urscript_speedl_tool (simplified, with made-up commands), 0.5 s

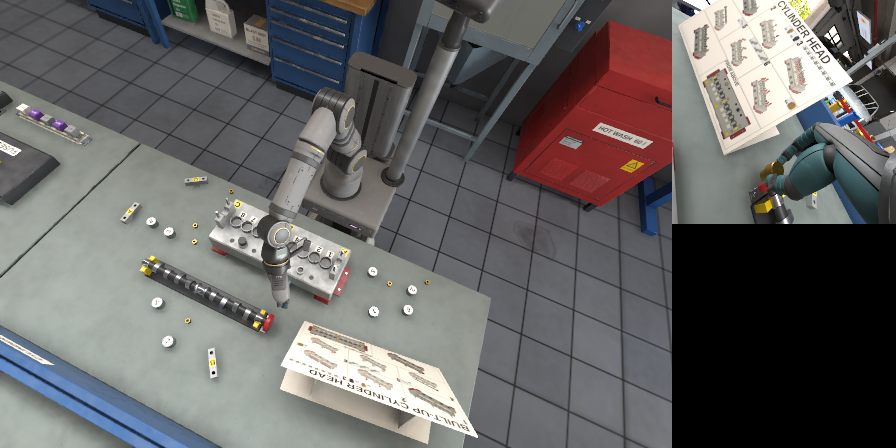R -53 844 229, -1 100 -1, 10 -1 -100, 8, tips 13 24 104, 13 51 105, 6 38 53. Base. Camera 990, 9 87 48, 99 -10 0

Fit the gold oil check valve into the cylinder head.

speedl(in_tool([0.079, -0.150, 0.009, 0.00, 0.00, -0.14]), a=5)
rq_move(255)
set_thumb([0.000, 0.000, 0.000])
set_index([0.000, 0.000, 0.000])
set_middle([0.000, 0.000, 0.000])
set_base([0.000, 0.000, 0.000])
